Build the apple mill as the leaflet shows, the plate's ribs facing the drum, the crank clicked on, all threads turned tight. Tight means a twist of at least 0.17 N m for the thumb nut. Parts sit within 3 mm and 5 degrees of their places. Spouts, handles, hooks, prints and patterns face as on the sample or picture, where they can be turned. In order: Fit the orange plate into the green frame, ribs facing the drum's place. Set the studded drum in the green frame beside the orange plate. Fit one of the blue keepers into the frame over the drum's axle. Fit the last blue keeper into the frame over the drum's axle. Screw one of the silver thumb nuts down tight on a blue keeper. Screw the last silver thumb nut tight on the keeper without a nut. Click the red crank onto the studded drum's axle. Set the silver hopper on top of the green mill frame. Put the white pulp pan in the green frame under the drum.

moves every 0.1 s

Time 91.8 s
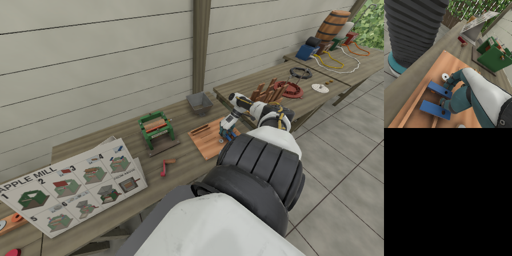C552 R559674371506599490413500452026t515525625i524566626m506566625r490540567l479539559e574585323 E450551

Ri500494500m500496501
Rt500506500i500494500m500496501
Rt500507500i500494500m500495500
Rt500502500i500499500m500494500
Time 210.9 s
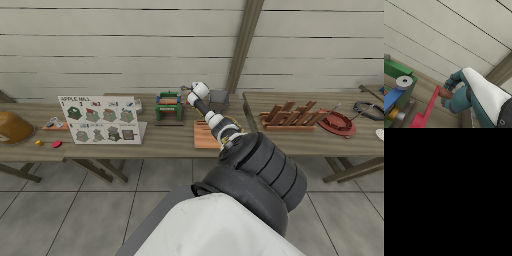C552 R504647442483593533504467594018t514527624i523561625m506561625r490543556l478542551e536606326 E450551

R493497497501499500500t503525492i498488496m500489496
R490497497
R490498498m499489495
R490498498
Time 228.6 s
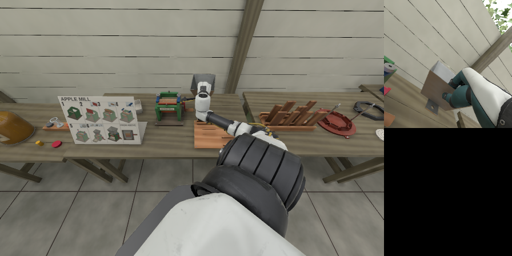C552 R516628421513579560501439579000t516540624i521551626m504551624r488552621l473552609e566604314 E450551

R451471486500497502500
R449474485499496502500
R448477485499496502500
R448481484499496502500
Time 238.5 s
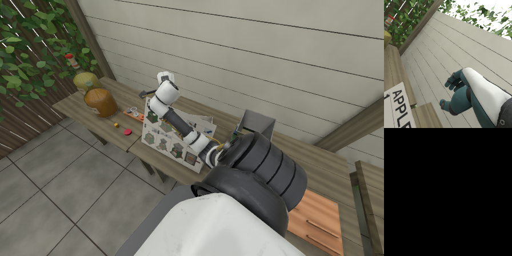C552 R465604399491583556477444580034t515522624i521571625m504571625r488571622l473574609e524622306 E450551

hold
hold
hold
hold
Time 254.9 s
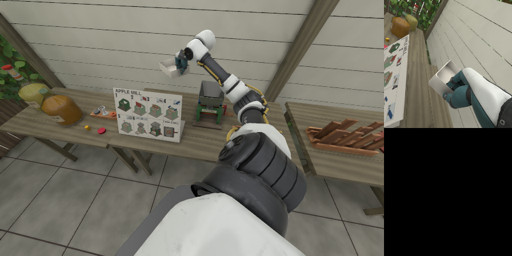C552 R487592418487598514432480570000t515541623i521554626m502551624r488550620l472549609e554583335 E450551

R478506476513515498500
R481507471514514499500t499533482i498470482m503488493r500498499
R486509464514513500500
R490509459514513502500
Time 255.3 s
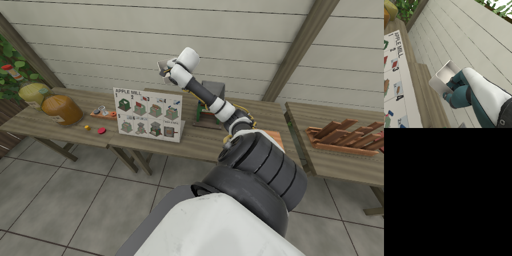C552 R478596409494594534447469579000t515541623i521554626m502551624r488550620l472549609e548600328 E450551

R497508454514513504500
R504509451514513505500
R513510449512512505500
R519510450510512504500
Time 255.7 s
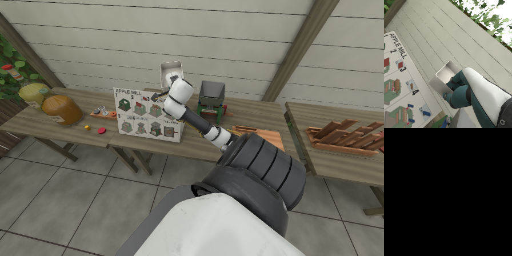C552 R478600390496585552465450579000t515541623i521553625m503551624r488550620l472549609e547617310 E450551

R524510451509512504500
R527512452507512504500
R530515455505511503500
R531518459503511502500
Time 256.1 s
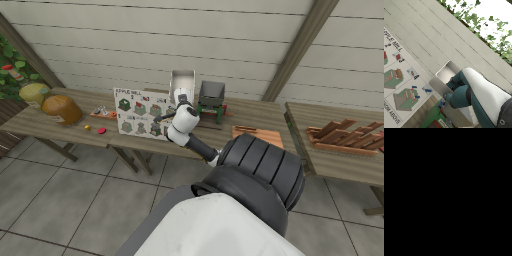C552 R490606369501579562484439578000t515541623i521553625m503551624r488550620l472549609e551627286 E450551

R530523463501509501500
R528528466499508500500
R525535471497506500500
R521540476494504500500
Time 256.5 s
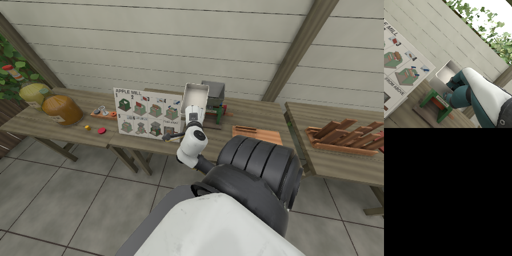C552 R503617355507579560495440580000t515541623i521553625m503551624r488550620l472549609e561625264 E450551

R516545483492503501500
R513549487490502501500
R511551491489501502500
R510551493488501502500
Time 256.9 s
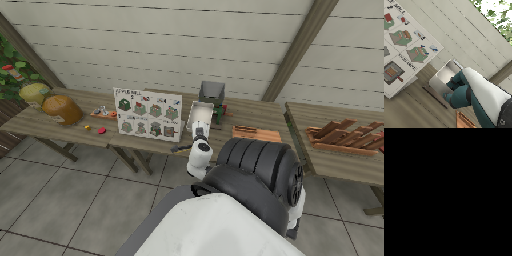C552 R509638349506587549499451587000t515541623i521553625m503551624r488550620l472549609e570620257 E450551

R511550496488502502500
R512549498489503503500
R511545502490503503500
R509538507492502502500
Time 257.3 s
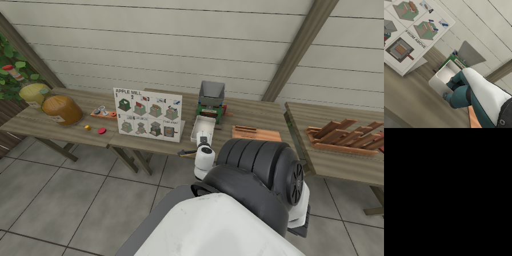C552 R514660347504594534504466594000t515541623i521553625m503551624r488550620l472549609e575617259 E450551

R507529510495502501500i498469481
R505521512497501501500
R502513510
R500506507
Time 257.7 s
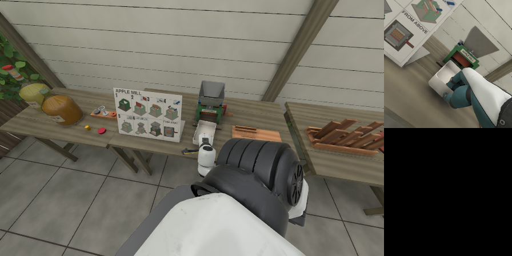C552 R517670351503596528506472596000t515541623i521553625m503551624r488550620l472549609e576616264 E450551

R499502504
hold
hold
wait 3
R498498501
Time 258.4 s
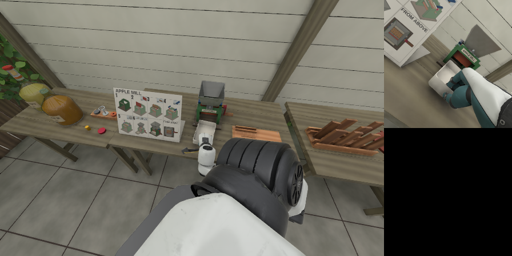C552 R517671353503596528506472596000t515541623i521553625m503551624r488550620l472549609e576617265 E450551

R498498501500500499500
hold
hold
hold
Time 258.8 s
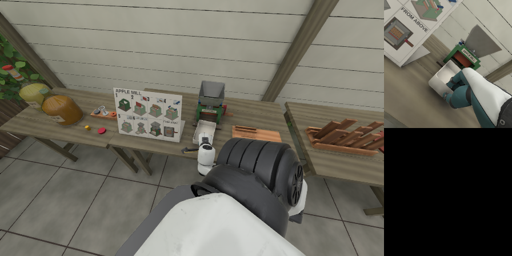C552 R517671353503596528506472596000t515541623i521553625m503551624r488550620l472549609e575617266 E450551

R499499502501501500500
R499499504
R499500505
R499500505
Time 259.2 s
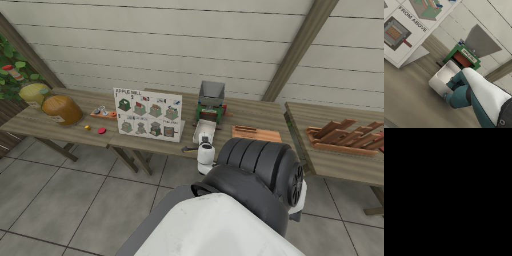C552 R517672355503596528507472596000t515541623i521553625m503551624r488550620l472549609e575617267 E450551

R499500505
R499500505500501500500
R500500505
R499500505501501500500
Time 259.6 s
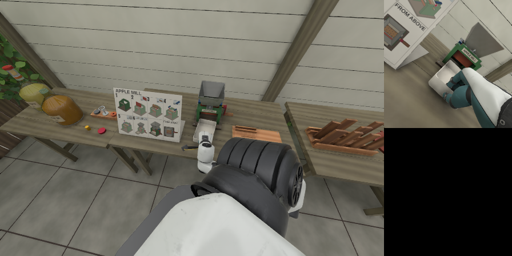C552 R518672357503596528508472596000t515541623i521553625m503551624r488550620l472549609e575617269 E450551

R498499505
R498499505
R497499504
R496499504
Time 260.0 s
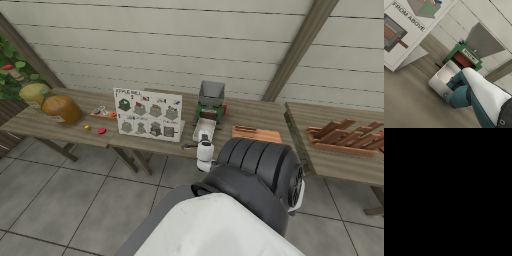C552 R517673359503596528508471596000t515541623i521553625m503551624r488550620l472549609e574618270 E450551

R495498504500500500500
R496498504
R499498505m502489493r500499500l501498499
R501499505501499500500
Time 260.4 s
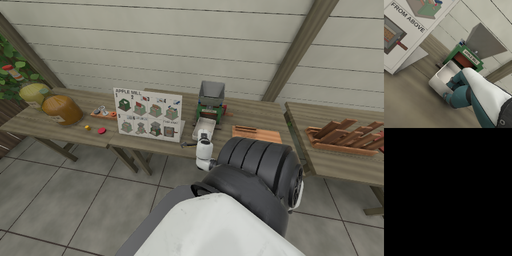C552 R516672361503596528508472596000t515541623i521553625m502550624r488550621l472549609e573618272 E450551

R502499504
R502499504500499500500i498468480m503488492l501499500
R502498504500499500500
R502498504m502489493r500498499
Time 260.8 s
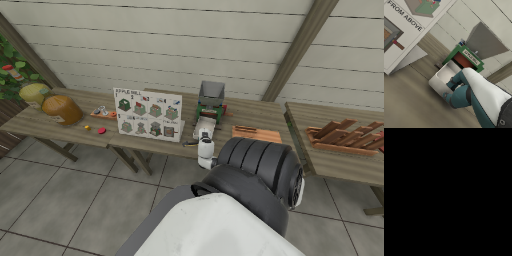C552 R518673363502596528507472596000t515541623i521553625m506551624r488549621l473549609e575617274 E450551

R501498504500499500500t499534481m499493496l501500500
R500498504i498469481m498495498
R500498502501499500500
R499498500m500491495r500499500l501499499
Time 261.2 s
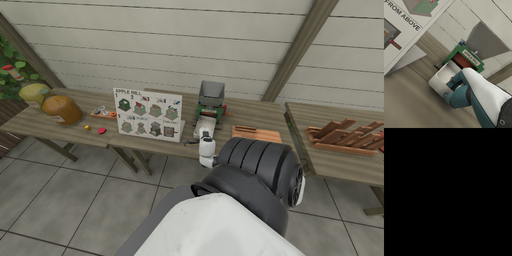C552 R518672364502596529506471596000t515541623i521554625m505552625r487549621l473549609e576615276 E450551

hold
hold
R500499502500499499500
R503499505500498499500
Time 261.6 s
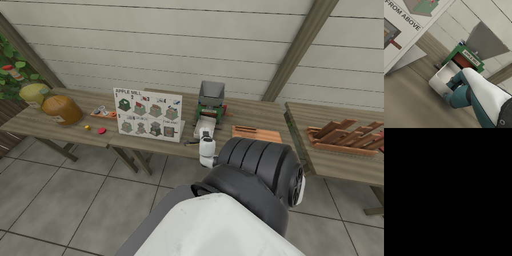C552 R519673364502596528505472596000t515541623i521553625m504551624r487549621l473549609e576615276 E450551

R506498509500496500500
R509498512500495500500r501498499
R510498515500495500500
R509498516501496500500
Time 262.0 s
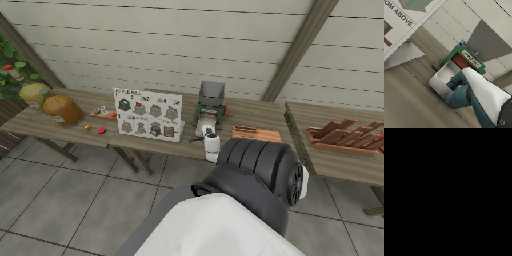C552 R523672370500596528499472596000t515541623i521553625m504551624r488549621l473549609e581609283 E450551

R508498518501497500500
R507498521501497500500
R506498524
R504498526
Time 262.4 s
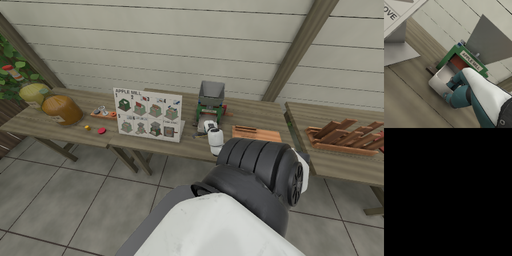C552 R526672379499596529496471596000t515541623i521553625m504551624r488549621l473549609e584604291 E450551

R503498526
R504498526
R503499523501500499500
R502499519
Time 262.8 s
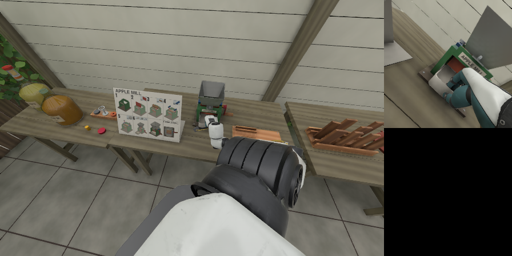C552 R528673389499596529496471596000t515541623i521553625m504551624r488549621l473549609e581604296 E450551

R501499513
R501499509502500500500
R501499506
R500499503
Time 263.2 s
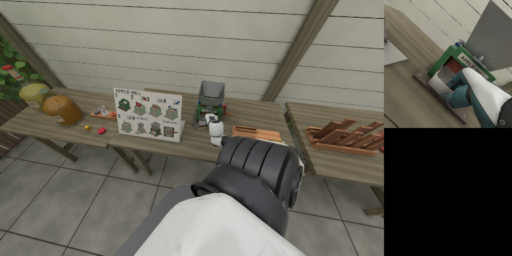C552 R529673393499595530496470595000t515541623i521553625m504551624r488549621l473549609e579605298 E450551

R499498501501501499500t500533482r500497498l500498499
hold
hold
R499498499
R499499498
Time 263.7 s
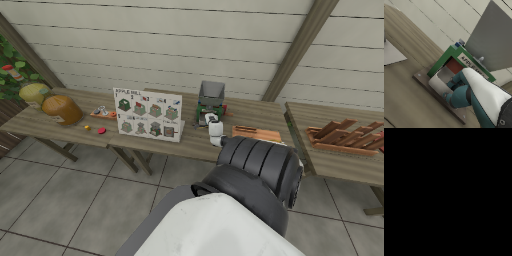C552 R529673393500595531496469595000t515541623i521553625m504551624r487549620l472549608e578606298 E450551

R500499497
R500498497
hold
hold
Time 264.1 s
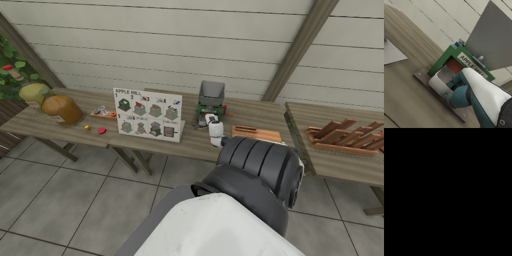C552 R529673393500595531496469595000t515541623i521553625m504551624r487549620l472549608e579605297 E450551

hold
R499499500500500500500t499518492i499483492m500495497r500499500l501500500
Rt500499500i500499500m500499500r500499500l499500500
R499498499t500498500i500502500m500502500r500502500l499502500
Rt500496500i500504500m500504500r500505500l499503500
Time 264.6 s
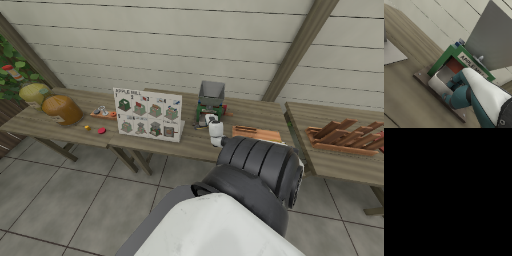C552 R529673393500595530496470595000t516539624i521555626m504552625r487550621l472550609e579605297 E450551

Rt499490500i500512500m500512500r499511500l499514500
Rt499484500i500516499m500516500r500514500l499517501
Rt500489501i500511500m500512501r501511500l501513500
Rt500495501i500504500r501509501l500509500
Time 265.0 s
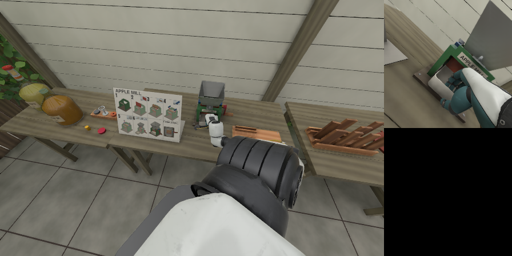C552 R529673393500595531496469595028t515525624i521569625m504567625r487563621l471566609e579605297 E450551

Ri500499500l501505500
hold
R499496500
R499493500
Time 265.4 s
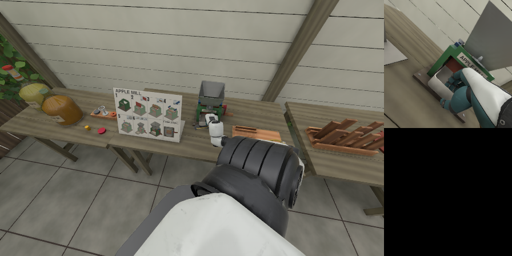C552 R529673393500595531496470595028t515525625i521568625m504568626r487568622l472571609e579605298 E450551

R499487499
R498480497
R498478493
R497478489m500501500r500501500
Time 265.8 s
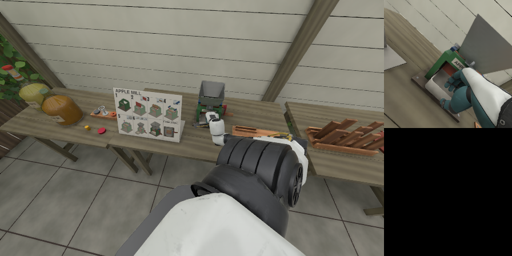C552 R529667391500595530497470595027t515525625i521568625m504566625r487566621l472571609e583598300 E450551

R496481488r500503500
R496488488m500503500
R497495492m500501500
R498497496
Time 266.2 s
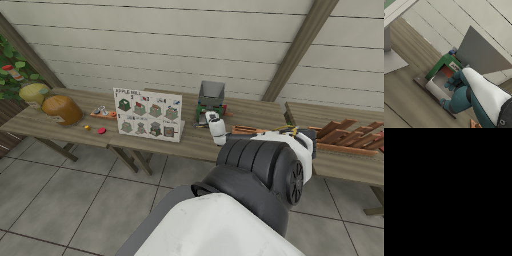C552 R528662387500595531496469595028t515525625i521568625m504569625r487569621l472571609e587591303 E450551

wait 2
R499499500
hold
R498501499502502500500
R497504498504504500500
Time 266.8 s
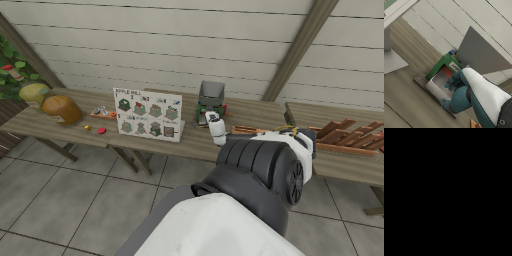C552 R528662386500595531497469595028t515525625i521568625m504569625r487569621l472571609e587592302 E450551

R496509496508508500500
R494512495511511500500
R493514495511511499500
R493515496509509499500
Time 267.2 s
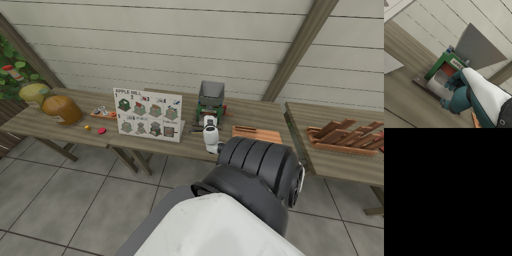C552 R526667385506590543510456589028t515525625i521568625m504569625r487569621l472571609e577611290 E450551

R495515498506506500500
R498514500
R499509502501501500500
R500504503
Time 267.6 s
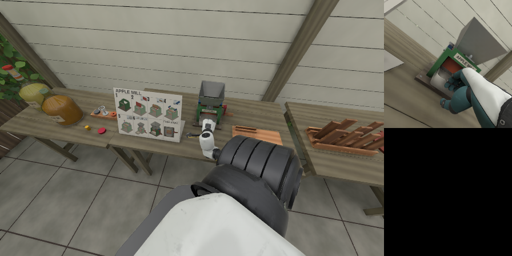C552 R525673386508587548515451586028t515525625i521568625m504568625r487569621l472571609e570617286 E450551

R500501503
R500499504
hold
R499499503m500501500
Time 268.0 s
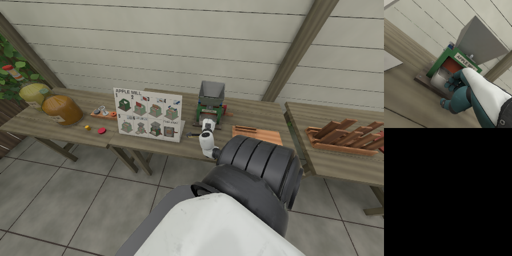C552 R526673387508587548515451586027t515525625i521568625m504567625r487569621l472571609e569618287 E450551

hold
Rm500503501
hold
Rm500505502
hold
R499499499m500506502
R499498497
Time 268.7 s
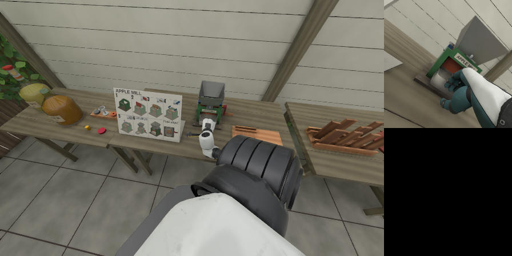C552 R525673387508587548515451586027t515525625i521568625m504567625r487569621l472571609e569618287 E450551

R498494493m500506502
R497488488
R496482486m500499500
R497479487m500497499
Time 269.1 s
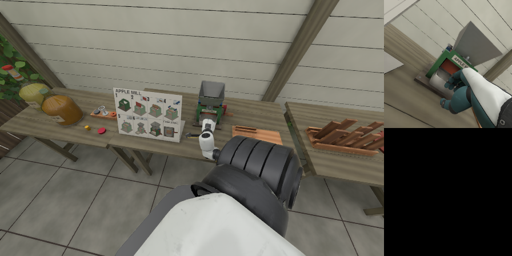C552 R525669383508587548515451586030t515525625i521568625m504572627r487569621l472571609e572616285 E450551

R497481490
R498486494m500498499
R498492497
hold
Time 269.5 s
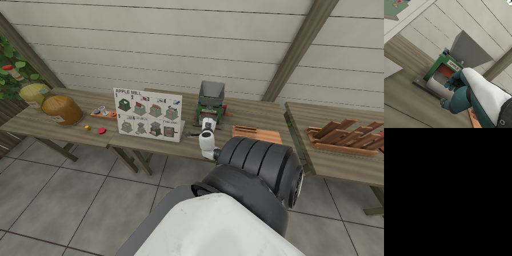C552 R524663380508587548515451586028t515525625i521568625m504569625r487569621l472571609e576614285 E450551

hold
hold
R500500504
R501503509
R501505515
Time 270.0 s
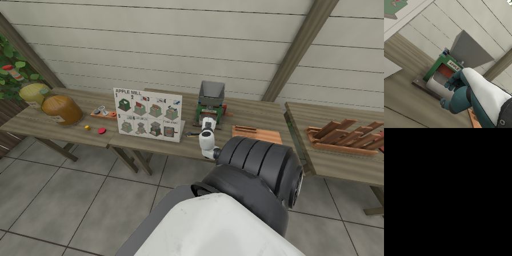C552 R525664382508587548515451586028t515525625i521568625m504569625r487569621l472571609e575614286 E450551

R501507519
R502507521
R502506521
R502506517
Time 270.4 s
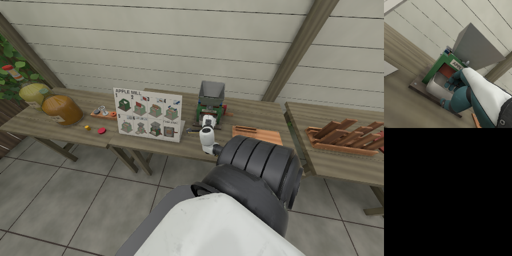C552 R526667390508587548515451586028t515525625i521568625m504569625r487569621l472571609e572615290 E450551

R501507511
R500508504
R499508500
R499504497
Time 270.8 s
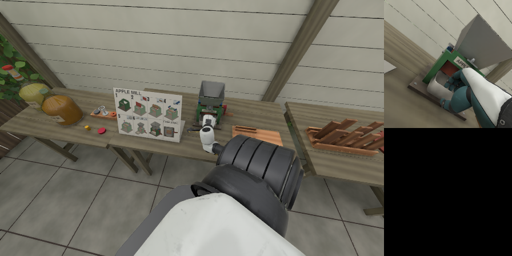C552 R526671393508587548515451586028t515525625i521568625m504569625r487569621l472571609e569616291 E450551

R498500496
R499499496
R499499497
hold
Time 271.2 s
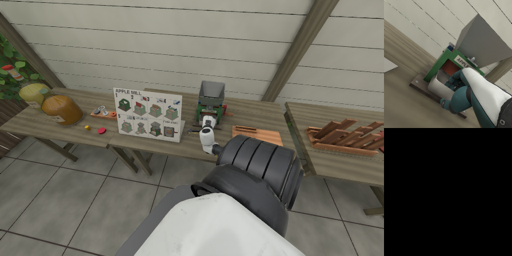C552 R526672392508587548515451586028t515525625i521568625m504569625r487569621l472571609e569617290 E450551

hold
Rr500499500
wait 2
R498498499
R498498498
R498498497
R498499497
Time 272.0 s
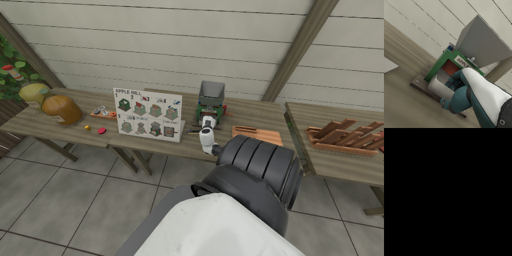C552 R526672391508587548515451586028t515525625i521568625m504569625r487569622l472571609e569617289 E450551

hold
hold
hold
R499497501
R500495502
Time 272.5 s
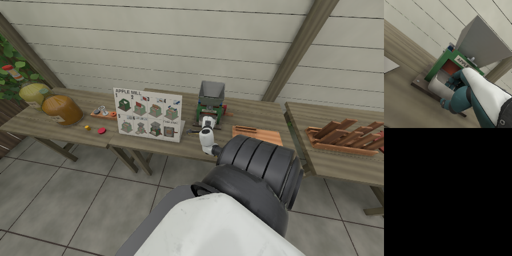C552 R526672391508587548515451586028t515525625i521568625m504569625r487569622l472571609e569617289 E450551

R500491502
R500488500
R500486493
R500486484
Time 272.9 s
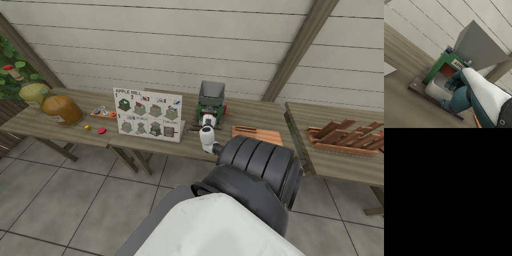C552 R526668391508587548515451586028t515525625i521568625m504569625r487569622l472571609e572615290 E450551

R501486476499499500500
R503484470498498500500t500494500i500506500m500506500r500506500l500506500
R506481466497496500500t500489500i500511500m500511500r500511500l501510500
R507479464496495500500l500509500
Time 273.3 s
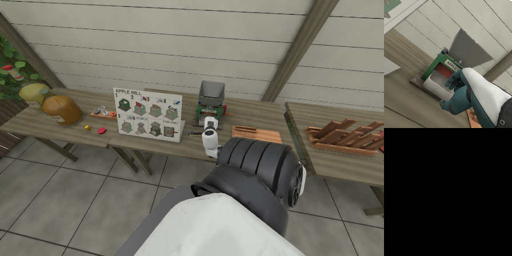C552 R527662381507588547513453587034t515522625i521571625m504572625r487572622l472574609e582607288 E450551

R508479463496495501500l500506500
R507480465496496501500
R505484473497497500500
R502489482498497500500
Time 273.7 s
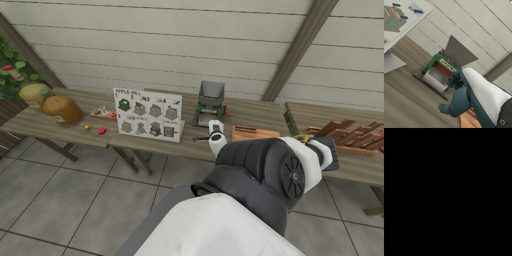C552 R530654365503591542507458590050t515514625i521579625m504579625r487580622l472582609e594586294 E450551

R500495491
hold
R498499500
hold
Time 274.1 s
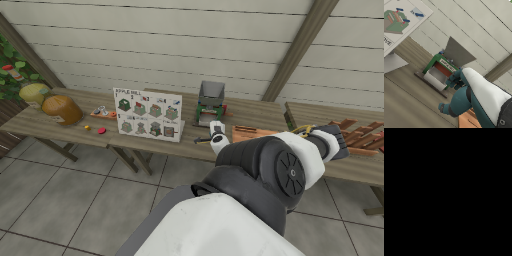C552 R531652362502591541506459591050t515514625i521579625m504580625r487580622l472582609e595581298 E450551

hold
R498502504500501499500t500507500i500489500m500489500r500489500l500489500
R496507508501502499500
R494514514502503499500i500495500m500495500r500495500
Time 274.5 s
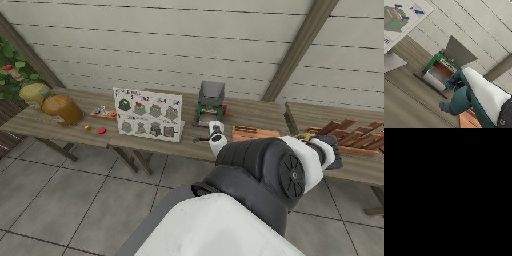C552 R531654364503591541507459591037t515519625i521571625m504571625r487571622l472574610e594587293 E450551

R492520518503503500500t500505500i500497500m500497500r500497500
R490524522503503500500t500504500
R490525523503504499500t500503499
R490525524503504499500t501513497i500492498m500495499
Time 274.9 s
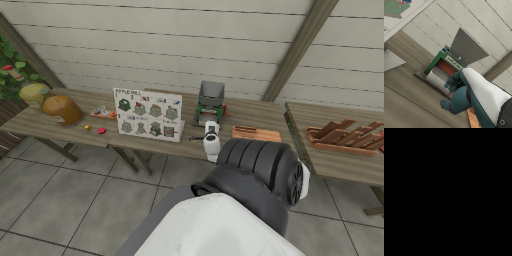C552 R527665374507589545512454588029t515525624i521568625m504569625r487569622l472571609e583608283 E450551

R491523523503504499500t500501500i500499500m500499500
R494518521502503500500i500501500
R496512517501502500500i500504501m500502500
R499507513501501500500
